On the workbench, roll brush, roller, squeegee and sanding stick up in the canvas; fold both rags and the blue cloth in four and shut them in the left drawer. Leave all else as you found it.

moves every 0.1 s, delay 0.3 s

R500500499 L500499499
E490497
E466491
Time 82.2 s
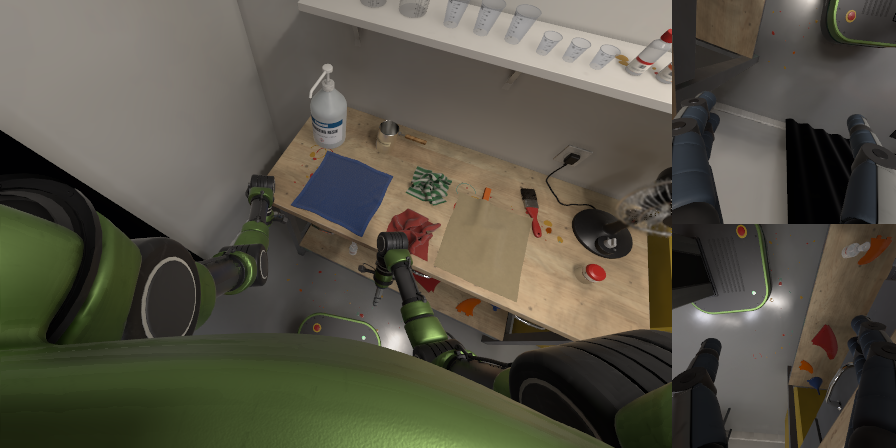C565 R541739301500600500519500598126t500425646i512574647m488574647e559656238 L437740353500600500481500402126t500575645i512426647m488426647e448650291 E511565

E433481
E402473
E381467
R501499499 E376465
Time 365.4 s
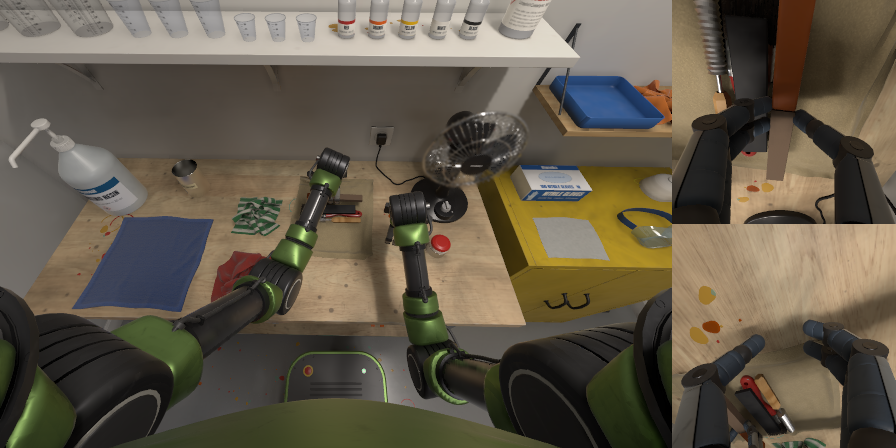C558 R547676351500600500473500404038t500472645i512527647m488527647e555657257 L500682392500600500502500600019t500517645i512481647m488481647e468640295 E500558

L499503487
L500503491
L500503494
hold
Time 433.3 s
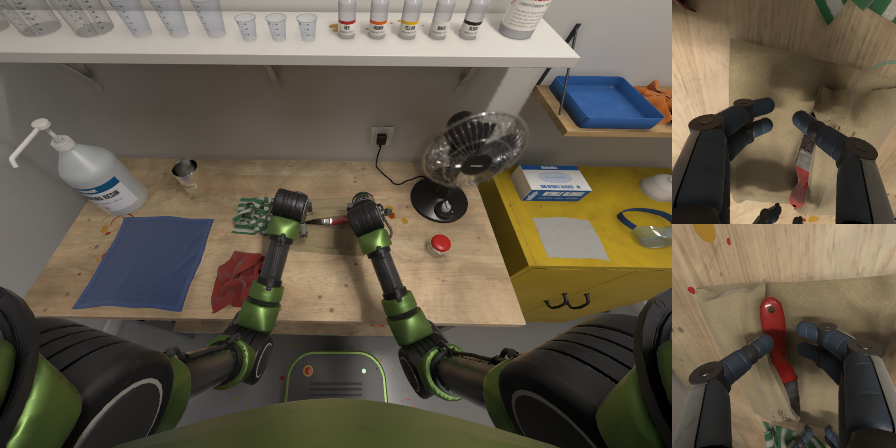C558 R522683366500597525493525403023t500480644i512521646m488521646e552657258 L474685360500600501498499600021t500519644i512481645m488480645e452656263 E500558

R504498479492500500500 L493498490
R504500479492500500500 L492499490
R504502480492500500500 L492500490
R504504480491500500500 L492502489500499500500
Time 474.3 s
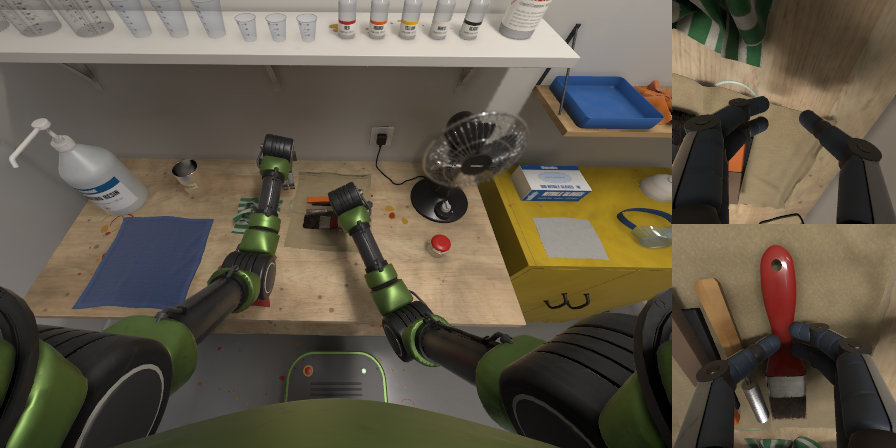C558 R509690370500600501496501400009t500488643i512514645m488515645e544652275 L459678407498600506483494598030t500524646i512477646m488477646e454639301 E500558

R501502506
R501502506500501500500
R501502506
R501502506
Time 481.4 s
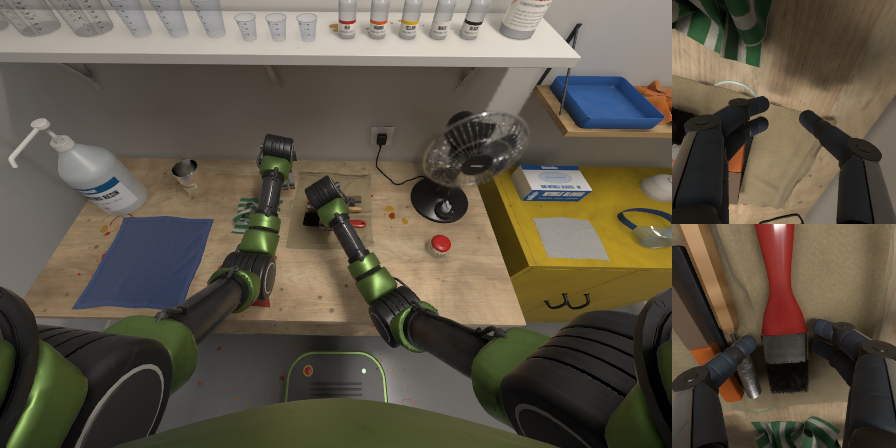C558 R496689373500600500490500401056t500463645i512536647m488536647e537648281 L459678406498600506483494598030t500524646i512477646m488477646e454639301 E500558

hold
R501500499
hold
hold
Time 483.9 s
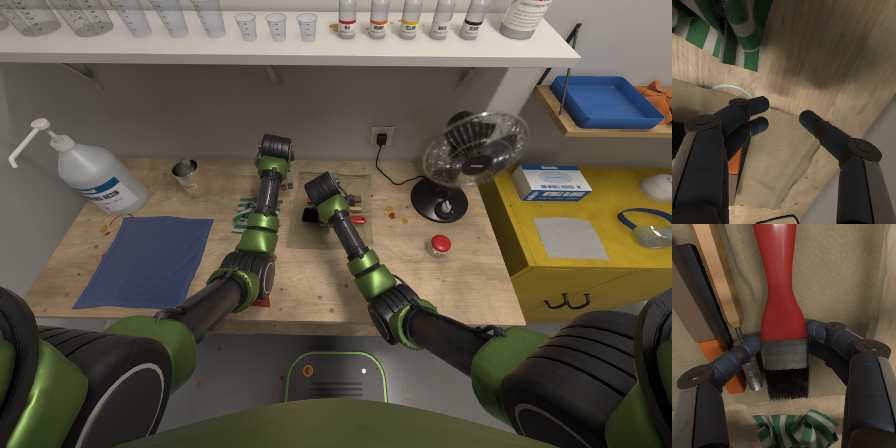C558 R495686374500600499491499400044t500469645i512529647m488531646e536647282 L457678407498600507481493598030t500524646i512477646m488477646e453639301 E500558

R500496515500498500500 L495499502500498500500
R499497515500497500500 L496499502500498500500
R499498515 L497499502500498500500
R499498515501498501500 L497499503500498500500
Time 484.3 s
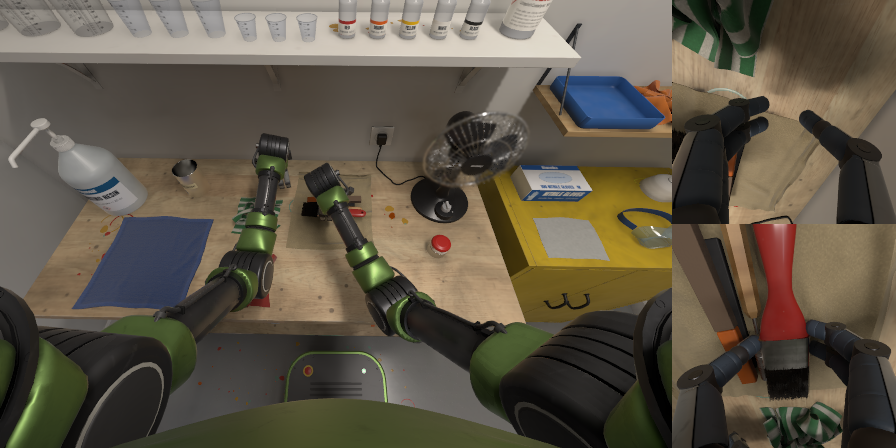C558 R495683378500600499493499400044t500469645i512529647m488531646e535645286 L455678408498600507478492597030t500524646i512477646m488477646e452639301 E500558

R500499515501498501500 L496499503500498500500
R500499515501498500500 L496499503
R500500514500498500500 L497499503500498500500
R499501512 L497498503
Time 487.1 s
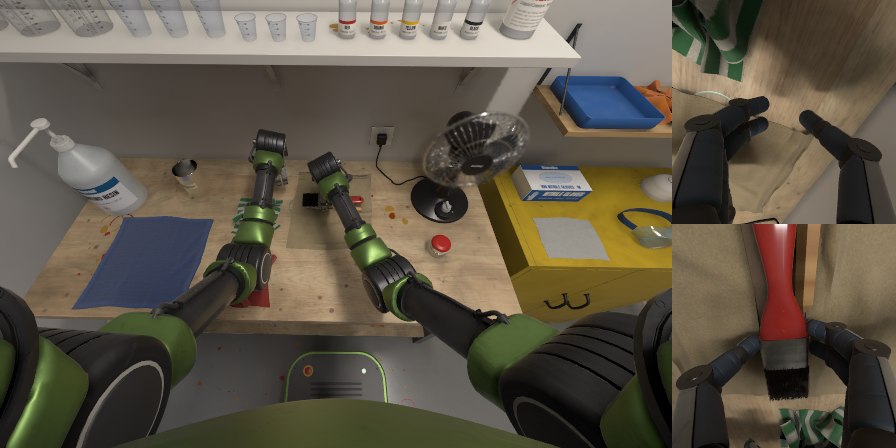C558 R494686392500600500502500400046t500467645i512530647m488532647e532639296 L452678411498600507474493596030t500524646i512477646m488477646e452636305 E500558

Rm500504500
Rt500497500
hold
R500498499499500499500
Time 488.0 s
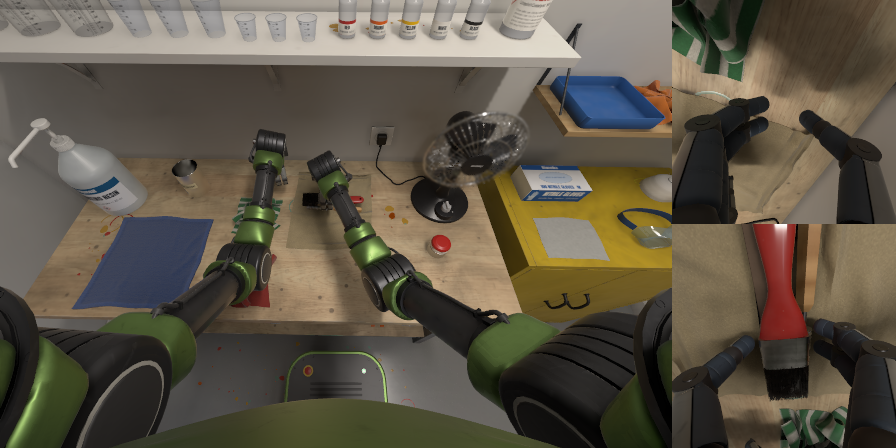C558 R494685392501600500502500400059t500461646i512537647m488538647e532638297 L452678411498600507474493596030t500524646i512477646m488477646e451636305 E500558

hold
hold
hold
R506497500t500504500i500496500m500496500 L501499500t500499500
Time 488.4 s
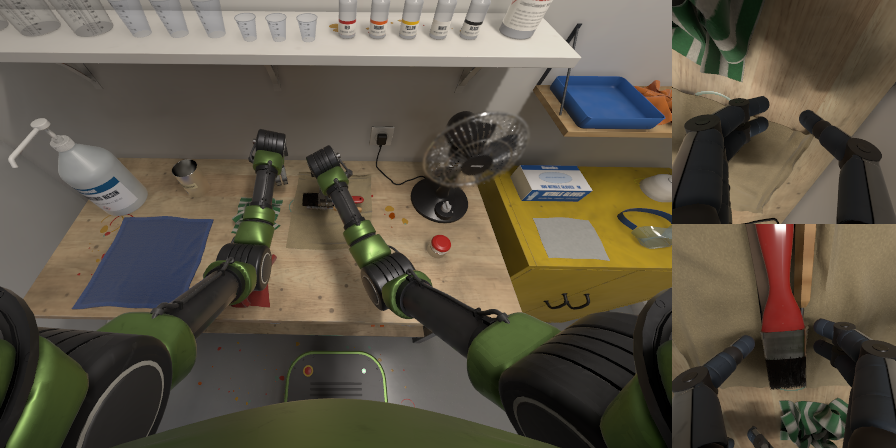C558 R494681392501600499502499400059t500461646i512538647m488538647e532637297 L452678411498600507474493596030t500524646i512477646m488477646e451636305 E500558

R511495502501501500500t500512500i500488500m500488500 L502499500i500501500m500501500
R519493505502502501500t500512500i500488500m500488500 L504499501500501500500
R524493508502502501500t500512500i500488500m500488500 L506499502500502500500
R527493510502502501500t500505499i500495499m500495499 L507499504500503500500
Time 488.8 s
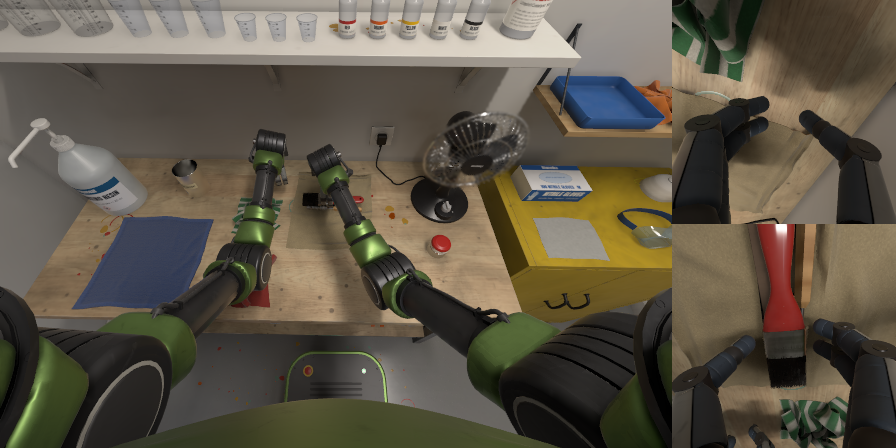C558 R495680392501600499502499400055t500463646i512536647m488536647e532637297 L452678411498600507474493596030t500524646i512477646m488477646e452636305 E500558

R528493512503502500500t500503500i500496500m500497500 L508499505
R528495513503502500500t500505499i500495499m500496499 L508500505500503500500
R528496514503502500500t500512497i500490498m500491498 L509500505500503500500
R526497515502502500500t500503499i500497499m500498499 L511500505500503500500
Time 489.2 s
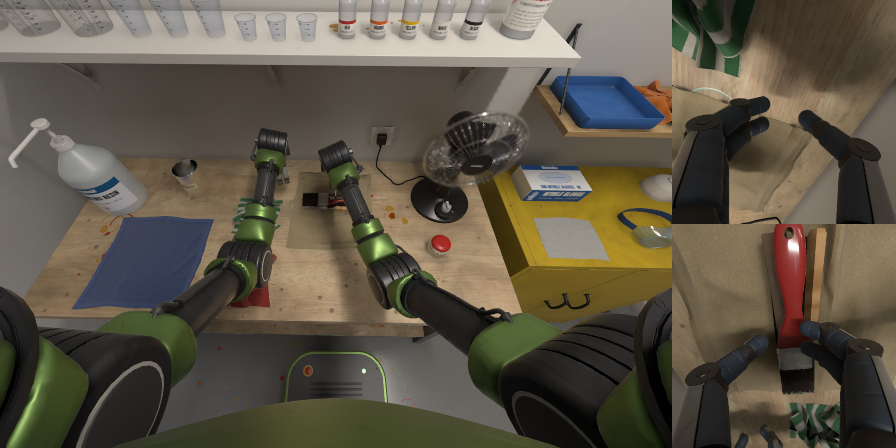C558 R503678395500600502499502400031t500475645i512523647m488524646e535638298 L453678413498600507476493597028t500523646i512478646m488478646e452635306 E500558

R526498516501502500500t500496501i500503501m500502501 L512500506500504500500
R525500518i500505501 L513501508500504500500
R524502519 L514502509500504500500
R523502520500501500500 L515503509500504500500
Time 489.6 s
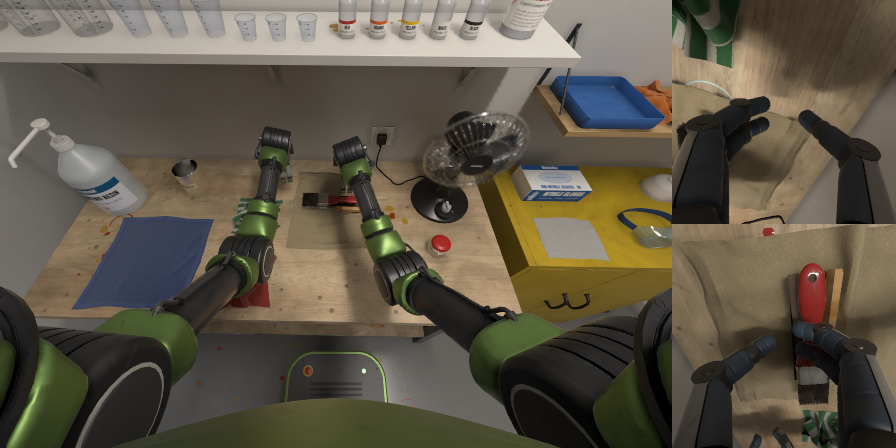C558 R512677401500600505497505400018t500482644i512517646m488519645e539638299 L457678415499600507479493598028t500523646i512478646m488478646e453633308 E500558

R522503520 L516503509500504500500
R522503520 L517504509500505500500
R521505520 L517505509500505500500
R520507520499501500500 L517507509499505500500
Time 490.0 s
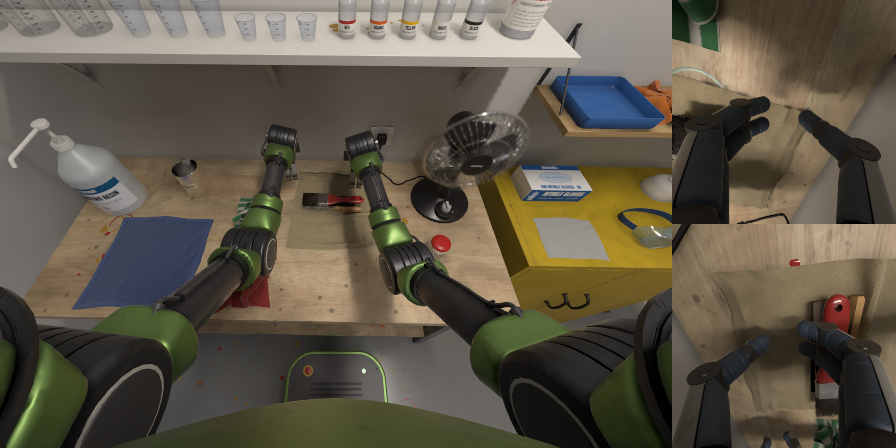C558 R520678407500600505496505400027t500477645i512522647m488522647e541635304 L461679418499600506484494598028t500523646i512478646m488478646e455630311 E500558

R518510520 L516509509499505500500
R513513516498501500500 L513510508499505500500
R509515511498500500500 L509510505
R504514506498500500500 L505508502499502499500
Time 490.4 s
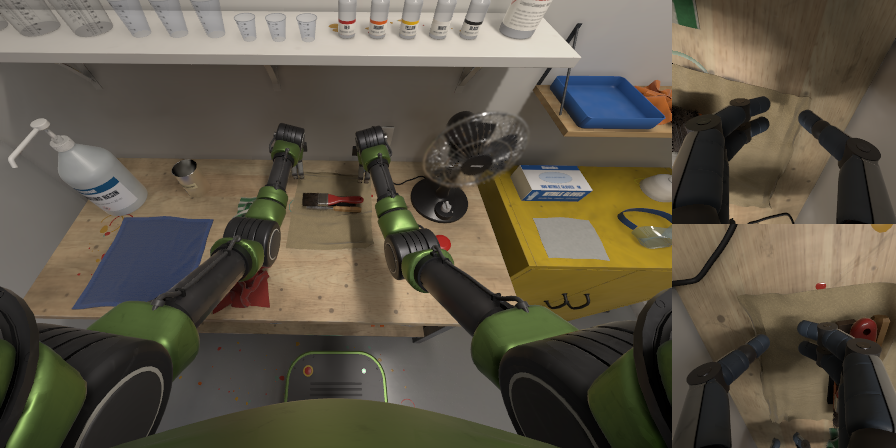C558 R528680416500600504495504400028t500477645i512522647m488522647e544630310 L467682422499600505490495599028t500523646i512478646m488478646e457625315 E500558

R502511502 L502506500
R500506500499500500500 L500503499
hold
hold
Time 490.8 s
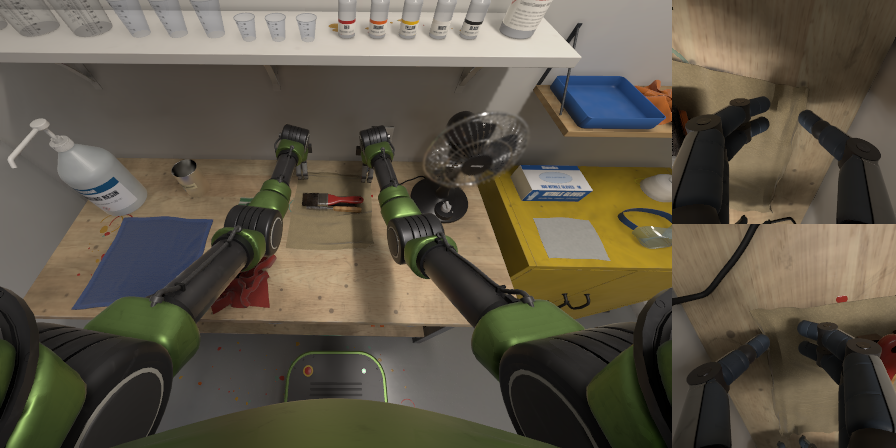C558 R531685420500600501494501400028t500477645i512522647m488522647e545624315 L470686424500600504494496600028t500523646i512478646m488478646e459620318 E500558

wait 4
R500498498
hold
hold
hold
R500502499 L499502498499501501500
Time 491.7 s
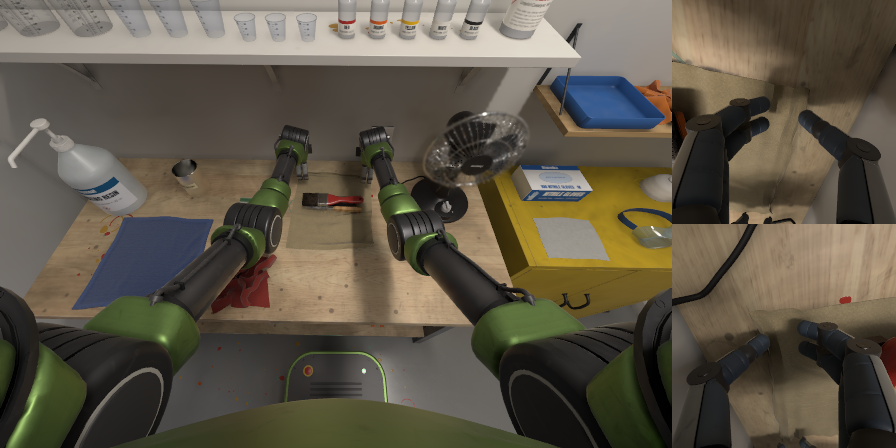C558 R531687420500600500494500400028t500477645i512522647m488522647e545622317 L470687425500600504494496600028t500523646i512478646m488478646e459619319 E500558

R501504500 L499504498
R501506500 L499506498499501500500
R502507499 L499507498499500500500
R501508499 L498507499499500500500
R502507499 L499506499499500500500
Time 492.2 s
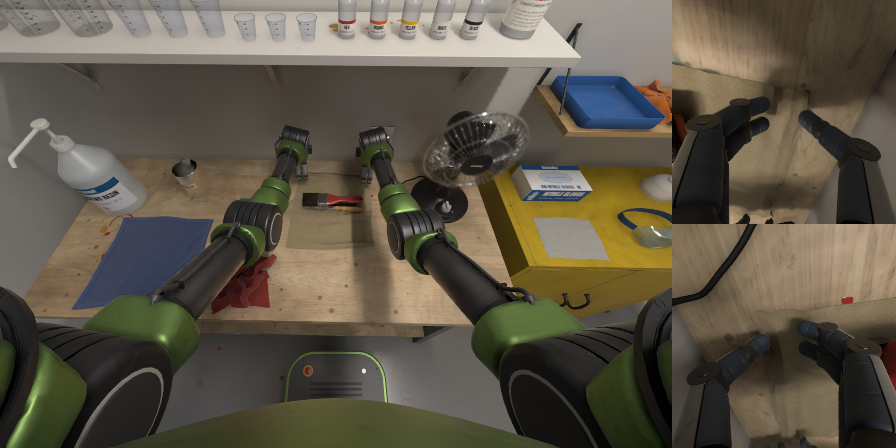C558 R531688420500600500494500400028t500477645i512522647m488522647e545622317 L470688425499600503495497600028t500523646i512478646m488478646e459618320 E500558

R501504499 L499504498
hold
hold
hold
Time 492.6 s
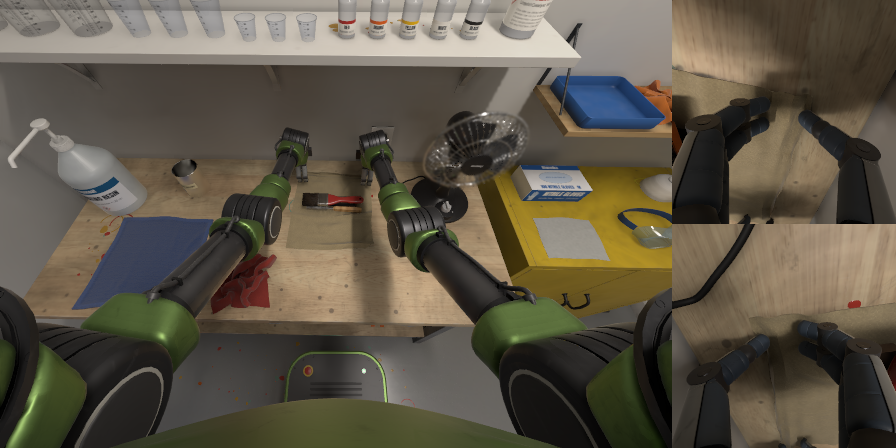C558 R531691421500600500494500400028t500477645i512522647m488522647e545621318 L470691425500600501495499600028t500523646i512478646m488478646e459615322 E500558

hold
hold
hold
L500498496
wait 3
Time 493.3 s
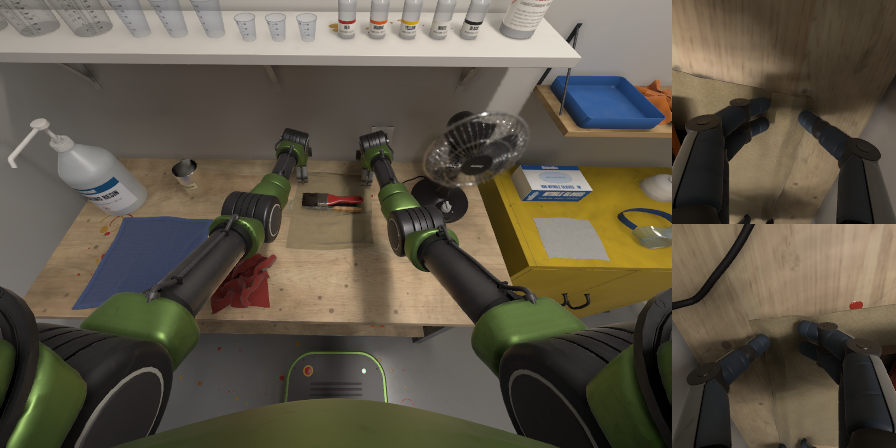C558 R531691421500600500494500400028t500477645i512522647m488522647e545620318 L470691425500600501495499600028t500523646i512478646m488478646e459614323 E500558

hold
R501500498 L499499498
R501501499 L499500498
R501502499 L499501498
R500502498 L500501498499500500500
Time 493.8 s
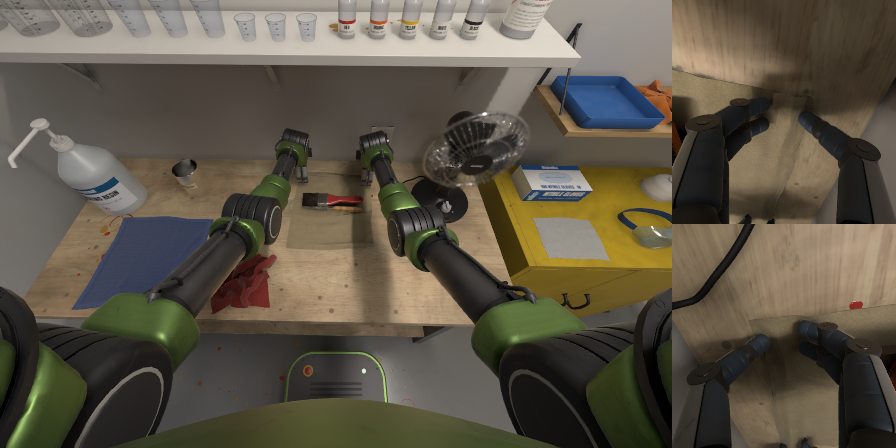C558 R531691421500600500494500400028t500477645i512522647m488522647e545620318 L470691425500600501495499600028t500523646i512478646m488478646e459615322 E500558

hold
hold
hold
hold
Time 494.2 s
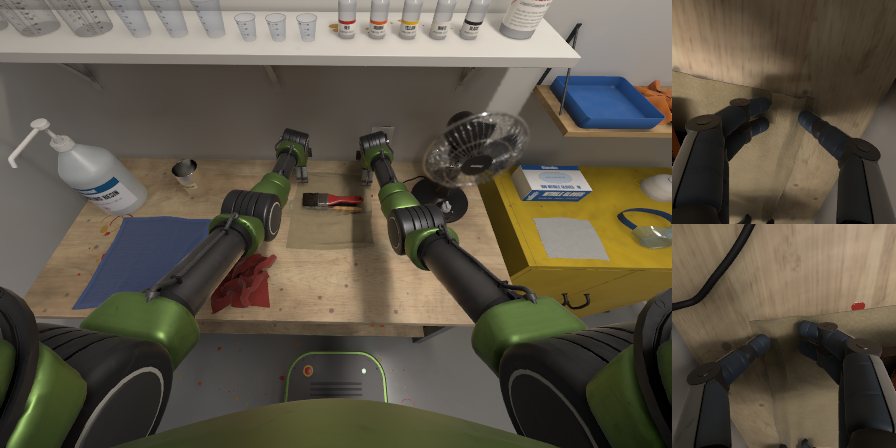C558 R531692421500600500494500400027t500477645i512522646m488522647e545620319 L470692425500600501495499600028t500523646i512478646m488478646e459613324 E500558

Rt500503500i500496500m500496500 Lt500496500i500504500m500504500
Rt500504500m500495500 Lt500495500m500505500
Ri500495500m500495500 L500501496t500495500i500505500
Rt500504500i500496500m500495500 Lt500495500i500505500m500505500
Rt500504500i500496500m500495500 Lt500495500i500505500m500505500
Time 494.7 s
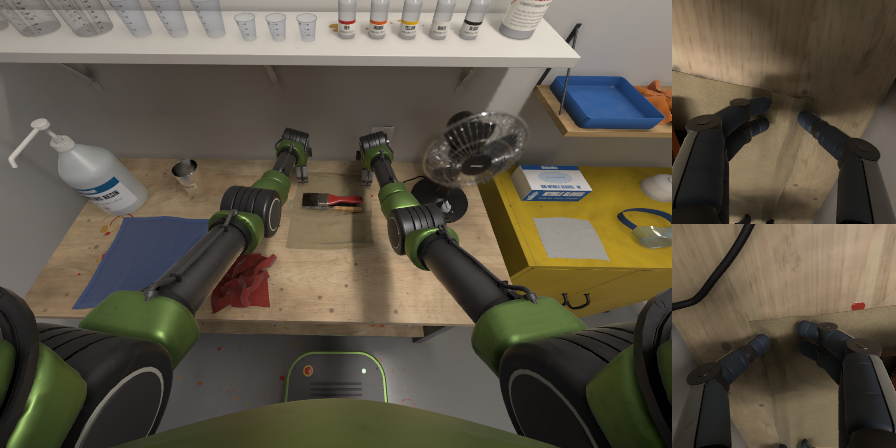C558 R531692421500600500494500400026t500477645i512521646m488521647e545620319 L470692425500600500495499600027t500522646i512479646m488479646e459611325 E500558

Ri500496500m500495500 Lt500495500i500505500m500505500
Rt500504501i500496501m500495500 Lt500495500i500505500m500505500
Ri500496501m500494500 Lt500495500i500505500m500505500
Rt500504500i500495500m500494500 Lt500495500i500505500m500505500
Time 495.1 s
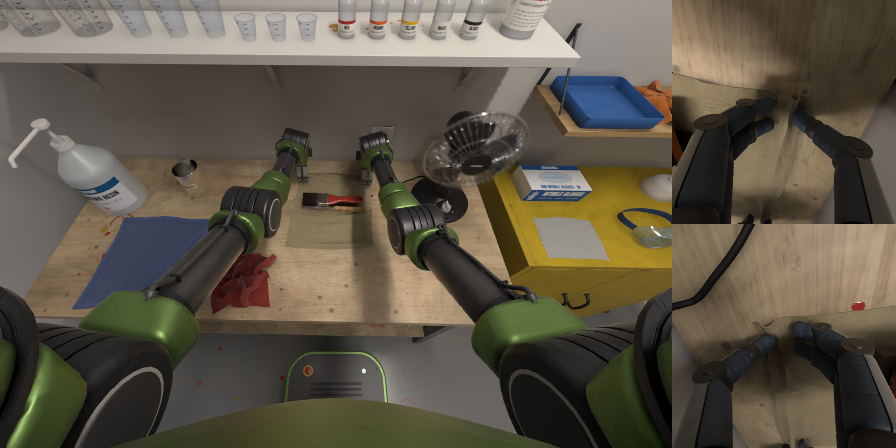C558 R531692421500600500494500400017t500482645i512516646m488516647e545620319 L470692425500600501495499600016t500517645i512483646m488483647e459611325 E500558

Rt500505500i500494500m500494500 L499501497t500495500i500505500m500505500
Rt500505500i500494500m500494500 Lt500495500i500505500m500506500
Rt500505500i500494499m500494499 Lt500495500i500505500m500506500
Rt500505500i500493499m500494499 Lt500495500i500505500m500506500
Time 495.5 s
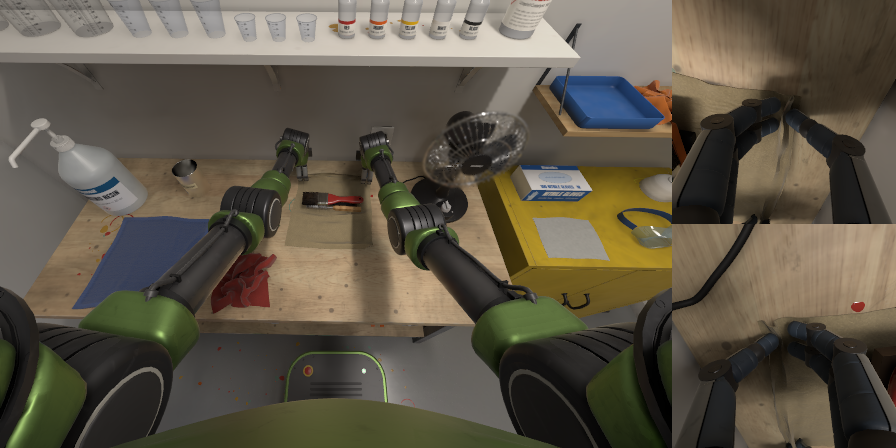C558 R531692421500600500494500400007t500486646i512511647m488510647e545619320 L470692425500600500495500600004t500510645i512489647m488489647e459611325 E500558

Rt500505500 Lt500497499i500506499m500507499
Rt500501500i500494500 Lt500499499i500507499m500502499
R501502497500500500500t500513494i500490495m500489495 Lt500492496i500506497m500507496
Rt500524485i500480489m500480489 Lt500480489i500515492m500517492
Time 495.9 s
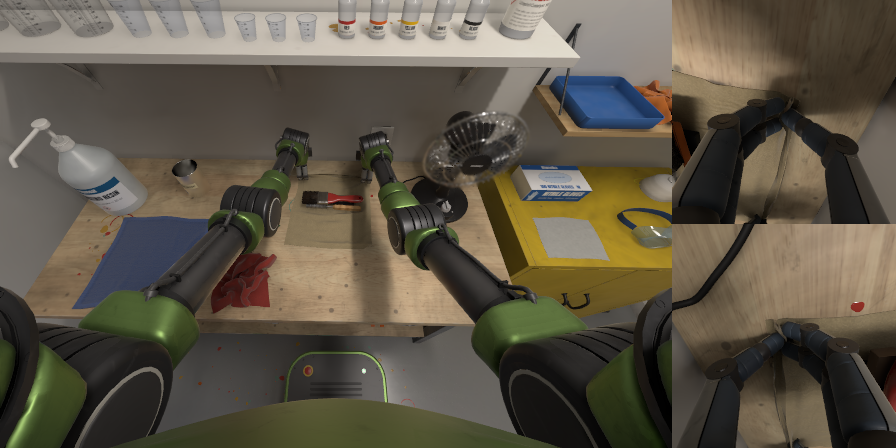C558 R531692421500600500494500400000t500491646i512506647m488504647e545619320 L470691426500600500495500600000t500506646i512492648m488492648e459611325 E500558

Rt500533477i500474483m500473483 Lt500470480i500523486m500525486
Rt500532478i500474484 Lt500467477i500526485m500528484
Rt500531479m500474484
L499501495t500468478
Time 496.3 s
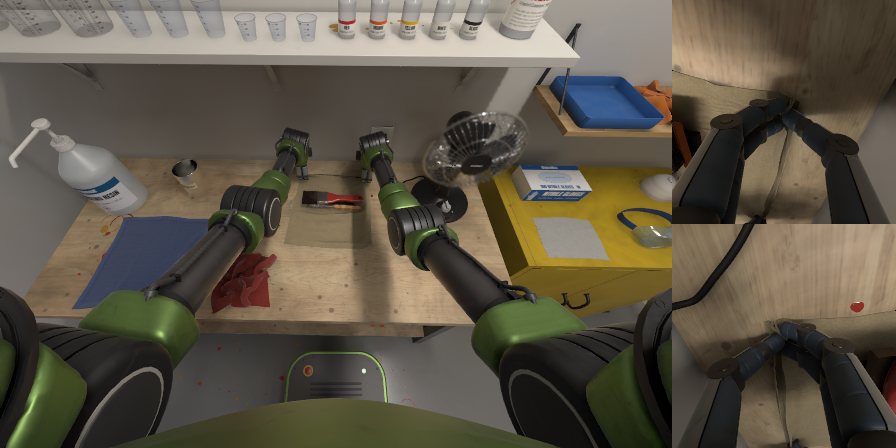C558 R531692421500600500494500400000t500493645i512504647m488503647e545620319 L470692426500600500495500600000t500506646i512494647m488493647e459611325 E500558

R500502497
hold
R501502496 L499502495
hold
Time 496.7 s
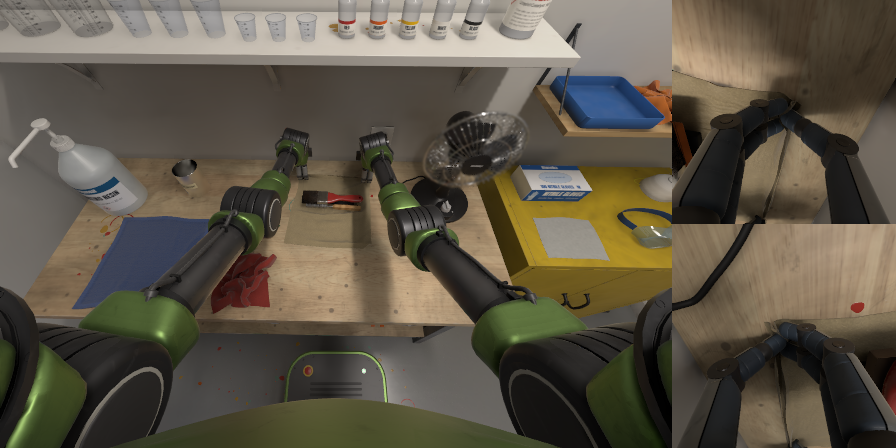C558 R531692421500600500494500400000t500494645i512504647m488502646e545620319 L470692425500600500495500600000t500505645i512495646m488494647e459611325 E500558

R501502496
L500502495500500499500
R500503496
L499502494
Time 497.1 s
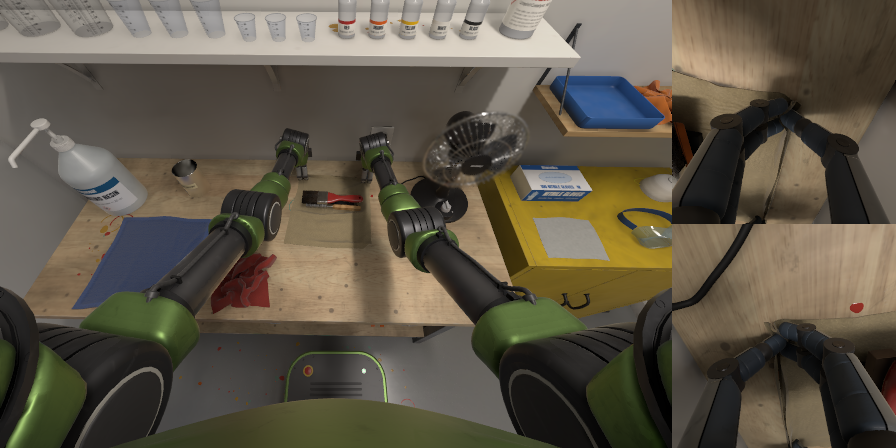C558 R531692421500600501494501400000t500494645i512503647m488502646e545621318 L470692425500600501495499600000t500505645i512495646m488494647e459613324 E500558

R500503495
L499503495
hold
R501503496
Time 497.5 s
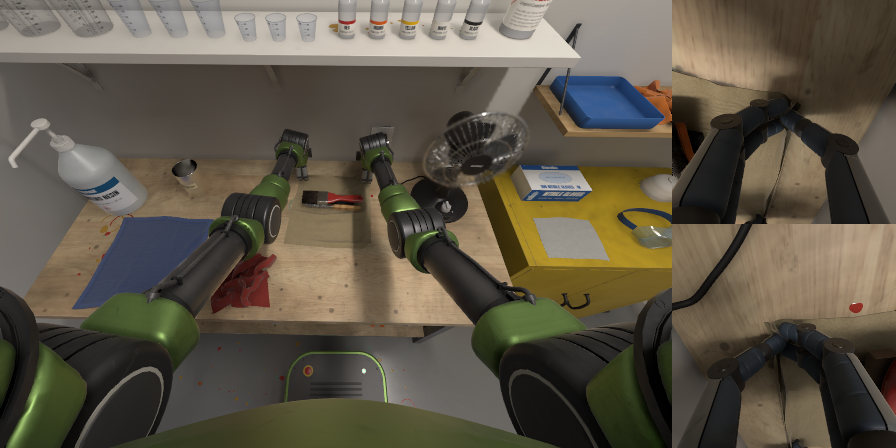C558 R531692421500600501494501400000t500494645i512503647m488502646e545621318 L470692425501600501495499600000t500505645i512495646m488494647e458615323 E500558

hold
hold
R501501496 L500501495500500501500
R501500495 L500499494
R501497494499501500500 L500496493
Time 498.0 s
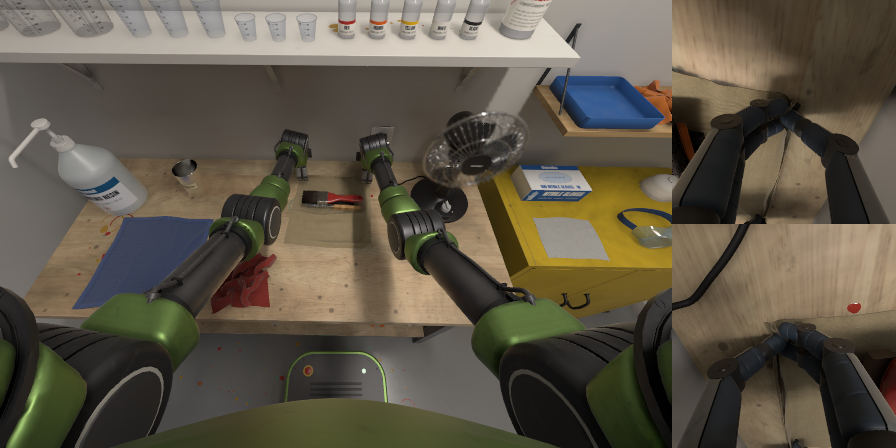C558 R531692420500600501494501400000t500494645i512503647m488502646e545622318 L470692424501600501495499600000t500505645i512495646m488494647e458615323 E500558

R500494494 L499494493
R500491494499500500500 L499491493
R500490494 L499490494
R500490495 L500490495
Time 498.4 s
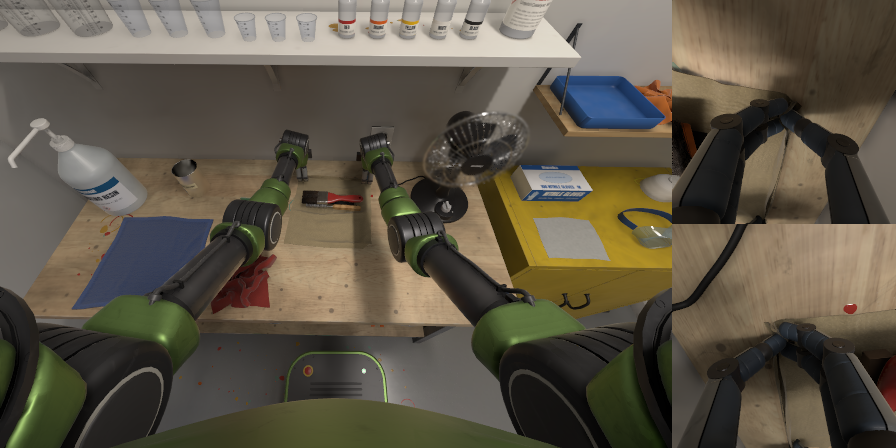C558 R532691419500600500494500400000t500494645i512503647m488502646e545623316 L470691423500600501495499600000t500505645i512495646m488494647e458618320 E500558

R500491496 L500491496
R500493497 L500493497
R500495497 L500495497
L500496498
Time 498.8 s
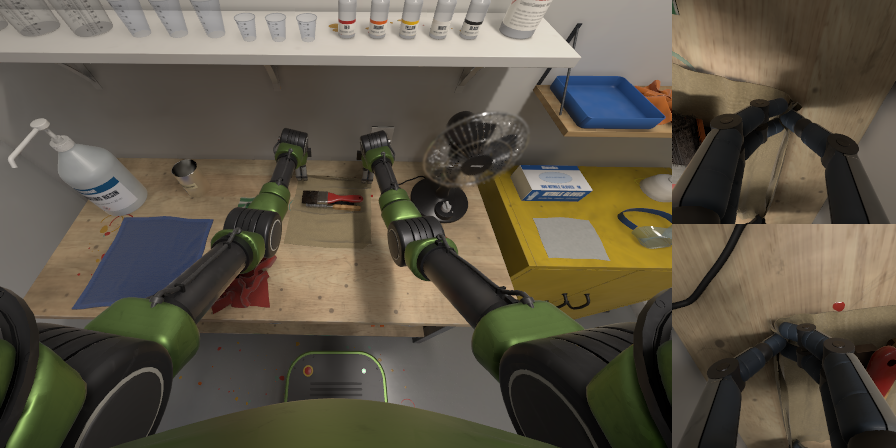C558 R531688418500600499494499400000t500494645i512503647m488502646e545625315 L470688422500600501495499600000t500505645i512495646m488494647e458621318 E500558

hold
hold
hold
hold
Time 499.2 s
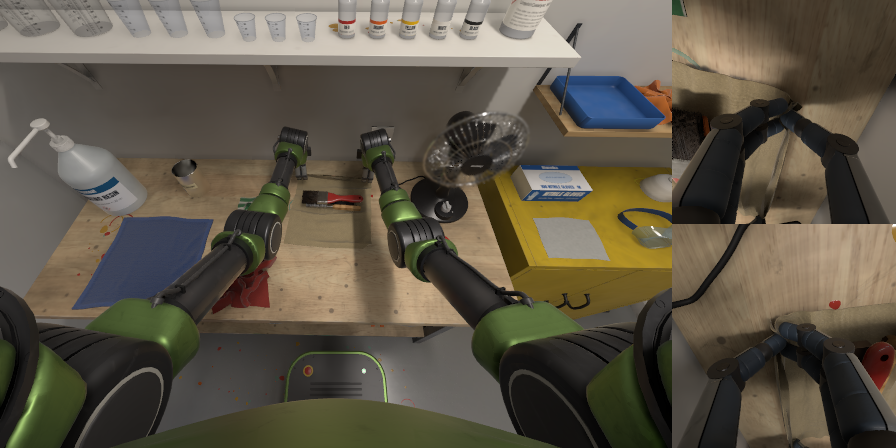C558 R531687417500600499494499400000t500494645i512503647m488502646e545626314 L470687421500600501495499600000t500505645i512495646m488494647e458622317 E500558

hold
L500499499
hold
L500499499
hold
L500499499
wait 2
R500496497501500500500 L500496497
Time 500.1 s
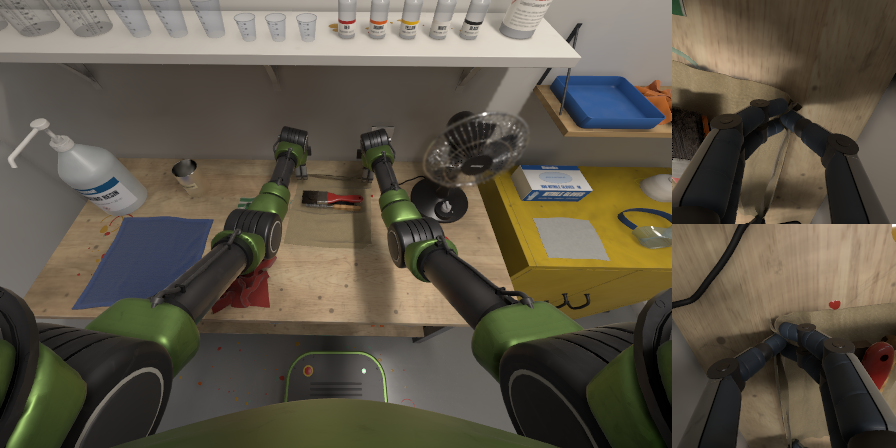C558 R531687417500600499494499400000t500494645i512503647m488502646e545626314 L470687421500600501495499600000t500505645i512495646m488494647e458622317 E500558

R500493496 L500493495
R499488494502500500500 L499488493501501501500
R499485493503499500500 L499485492502501501500
R498484492504499500500 L499484491503501500500
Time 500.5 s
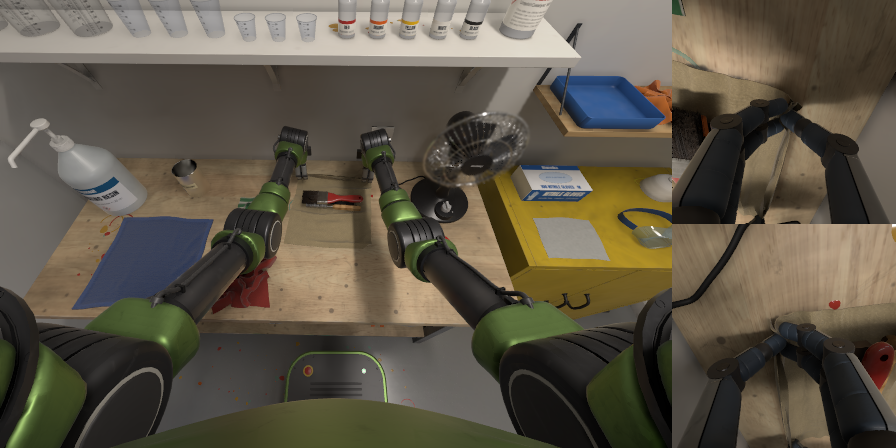C558 R531687417500600499494499400000t500494645i512503647m488502646e545626314 L470687421500600501495499600000t500505645i512495646m488494647e458622317 E500558

R499485490504499499500 L500485489503501500500
R499486489505499499500 L500486488503501500500
R499488488505499499500 L500486487504501500500
R499489487506500500500 L500487486506500500500
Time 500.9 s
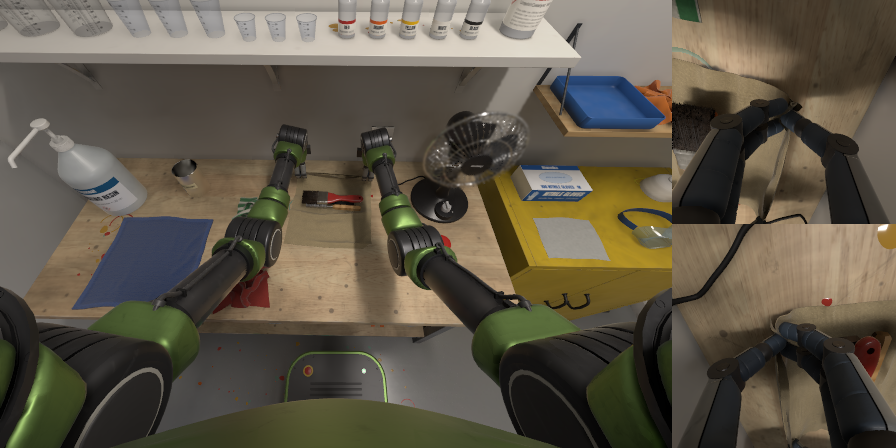C558 R531683415500600503495503400000t500494645i512503647m488502646e546630310 L470682420499600503496497600000t500505645i512495646m488494647e458626314 E500558

R500489486507500500500 L500488485506500500500
R500491485507500500500 L500488484507500500500
R500492485507500500500 L500489484507500500500
R500493485507500500500 L500491484508500500500
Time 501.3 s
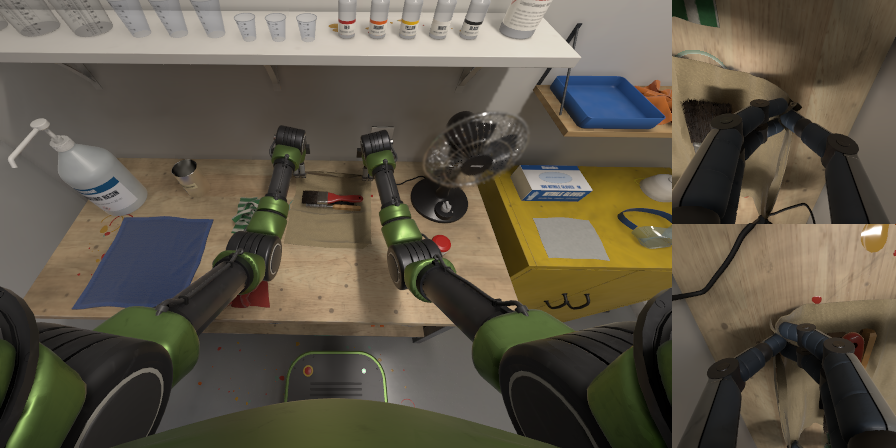C558 R531678412501600509496509401000t500494645i512503647m488502646e546635305 L470678416499600508497492600000t500505645i512495646m488494647e457632308 E500558

R500494484508500500500 L499492483508500500500
R500495483508500499500 L499493482508500501500
R500495483509500499500 L500494481508500501500
R500496483509500499500 L500496481509500500500
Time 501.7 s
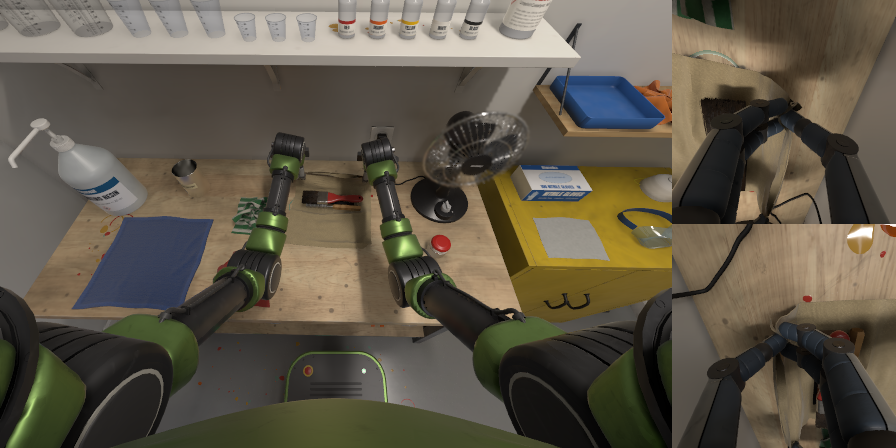C558 R531675407501598518496518402000t500494645i512503647m488502646e547641297 L470674411499599517497483599000t500505645i512495646m488494647e457639300 E500558

R500497482509500500500 L500497481510500500500
R500499482509500500500 L500498481510500500500
R500501482510500500500 L500500481510500500500
R500504482511500499500 L500503482510500501500
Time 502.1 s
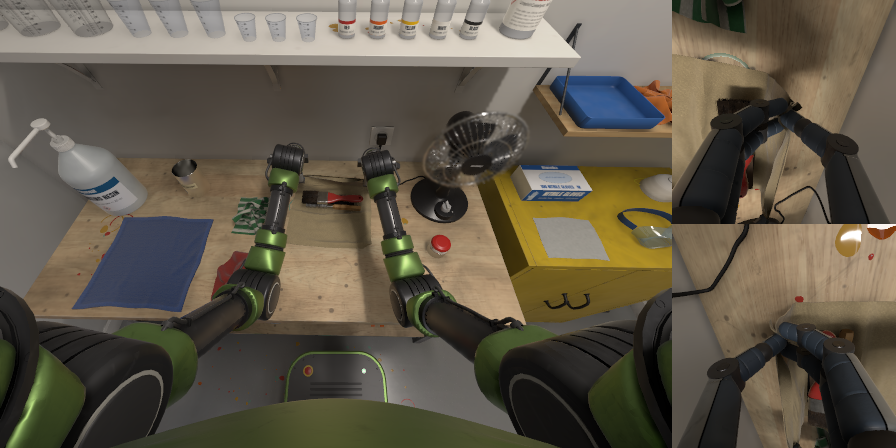C558 R531674402501596528496528404000t500494645i512503647m488502646e548647288 L469672405499596527497473596000t500505645i512495646m488494647e456646290 E500558

R500506482511500499500 L500505482511500501500
R500507482511500499500 L500507483511500500500
R500507482511500500500 L500508483511500500500
R500508483511500500500 L500508484511500500500
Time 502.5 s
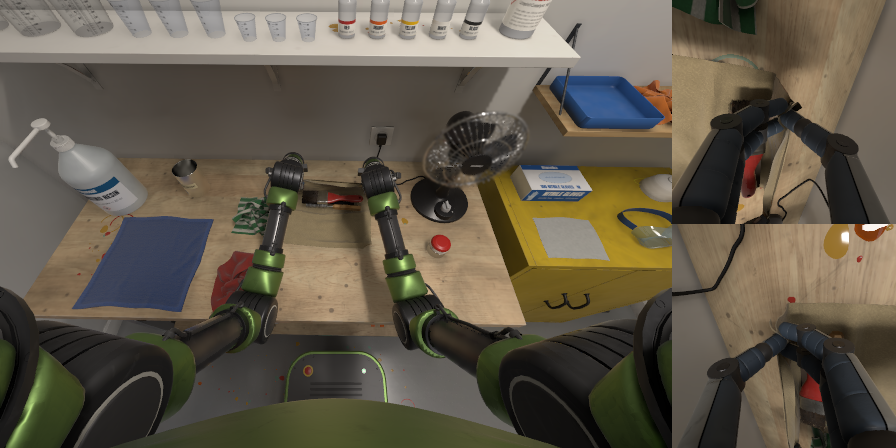C558 R531674397502592539496539408000t500494645i512503647m488502646e549652277 L469672399499592539497461592000t500505645i512495646m488494647e454651280 E500558

R500508483511500500500 L500509484512500501500
R500509484512500499500 L500510485512500501500
R499509485512500499500 L500510486512500500500
R500509487510500499500 L500509488511500500500
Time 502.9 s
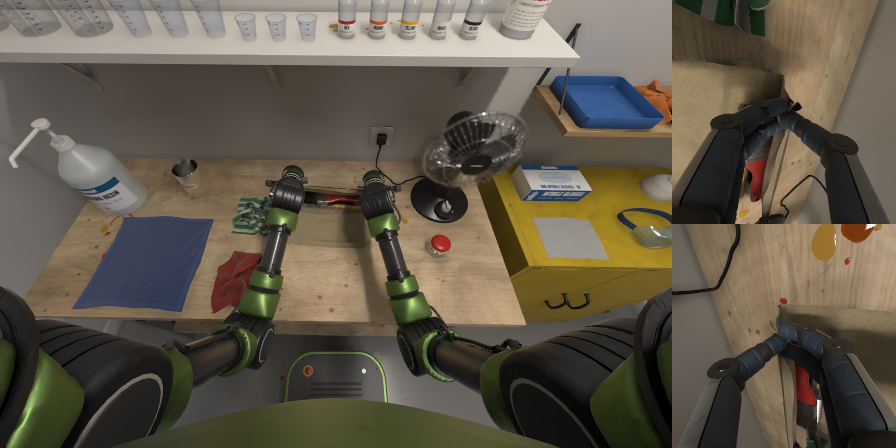C558 R531676391502586551496551414000t500494644i512503647m488502646e552656266 L469675394498586551498449586000t500505645i512495646m488494647e453655268 E500558

R500508489509500500500 L500508489509500500500
R499506491507500500500 L500507492507501500500
R499504493505499500500 L500505494505501500500
R499502496503499500500
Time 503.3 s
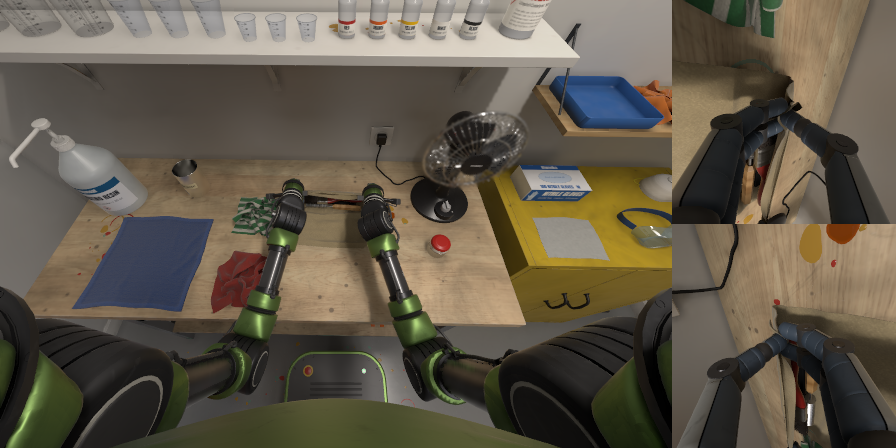C558 R531679387503578563496563422000t500494644i512503647m488502646e554657256 L469678390498578562498438578000t500505645i512495646m488494647e450657258 E500558

R500501498 L500501497502500500500
hold
hold
hold
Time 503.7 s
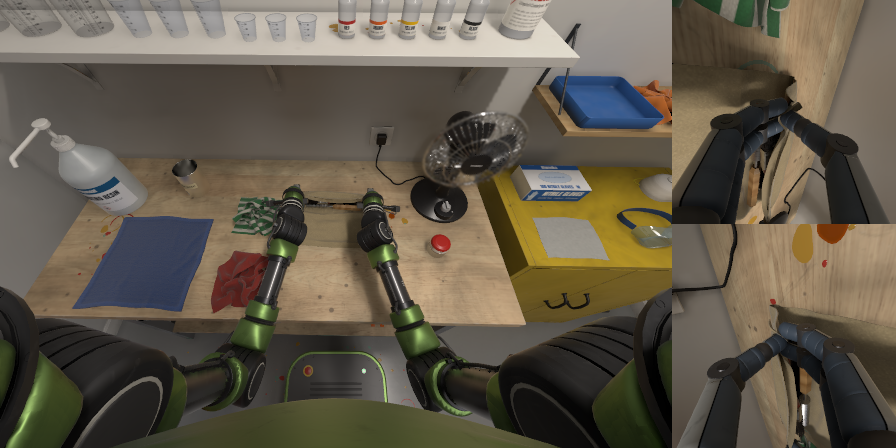C558 R530681385503574568497568427000t500494644i512503647m488502646e555658252 L469680388498574568498432574000t500505645i512495646m488494647e449658254 E500558

hold
hold
L500499500
R501499500
L499499500
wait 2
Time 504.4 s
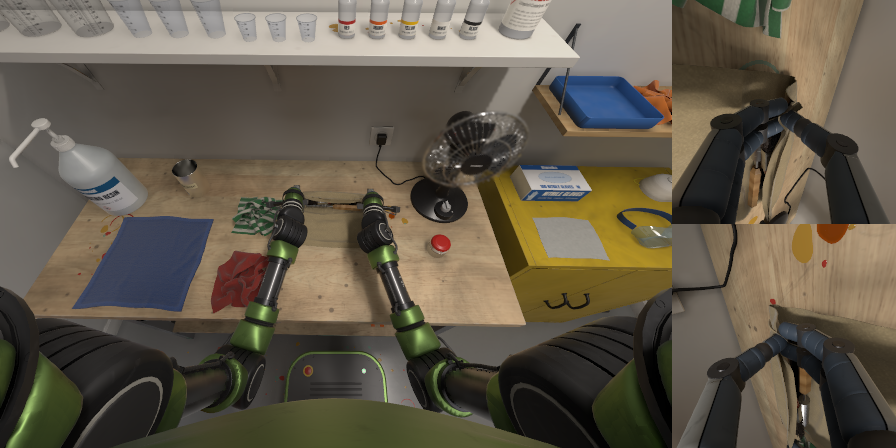C558 R530681384503573568497568427000t500494644i512503647m488502646e555658252 L469680388498573568498432573000t500505645i512495646m488494647e449658253 E500558

hold
Rt500529480i500475485m500475485 Lt500469479m500527485
Rt500520487i500485490m500485490 L500498499t500479487i500515491m500517490
R500499498t500500497i500504497m500504497 Lt500501497i500498498m500499497
R500498498t500485501i500517500m500517500 L500498499t500516500i500485500m500486499
Rt500481502i500519501m500520501 L500498499499500500500t500520501i500483501m500484500
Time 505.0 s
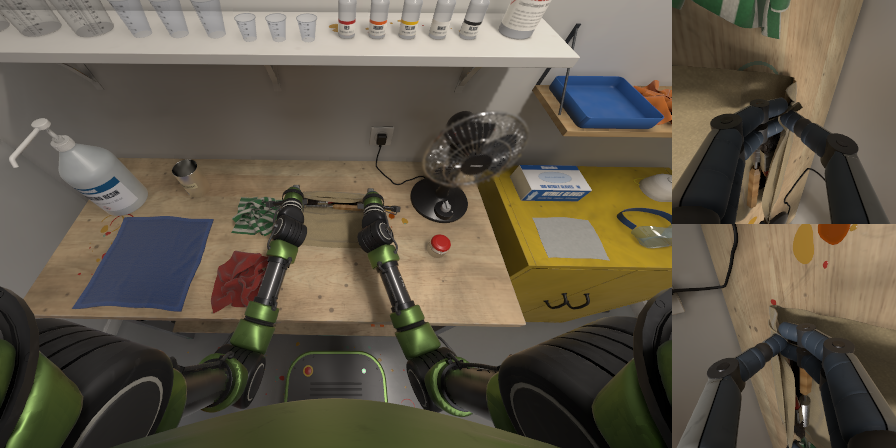C558 R531681385503573568497568427000t500494644i512503647m488502646e555658252 L469680388498573568498432573000t500505645i512495646m488494647e449658253 E500558

R500498498t500483503i500516502m500517502 L500497498t500518502i500485501m500485501
R500498498499500500500t500493501i500507501m500508501 Lt500507501i500493501m500493501
Rt500499500i500501500m500502500 L500498498i500498500m500498500
R500498499 L501498498t500499500
